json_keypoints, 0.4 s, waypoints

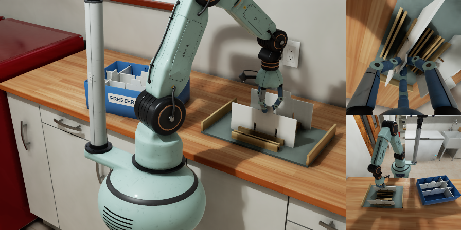R 396 -153 133, 0 0 -100, 100 1 0, 12, tips 0 -14 147, 12 7 147, -12 7 147. Base. Camera -988 -792 882, 71 54 -46, 60 -80 -2
{"arm": {"points": [396.4, -152.7, 253.2, 380.4, -152.8, 133.2, 412.1, -152.7, 133.2], "thumb": [0.0, -13.5, 146.8], "index": [11.8, 7.2, 146.9], "middle": [-12.4, 7.1, 146.7]}, "base": [0.0, 0.0, 0.000]}

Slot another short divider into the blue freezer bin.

{"arm": {"points": [396.4, -152.7, 253.3, 386.3, -152.8, 133.3, 406.3, -152.7, 133.2], "thumb": [0.0, -11.8, 147.0], "index": [9.9, 5.4, 146.4], "middle": [-5.6, 3.5, 146.2]}}
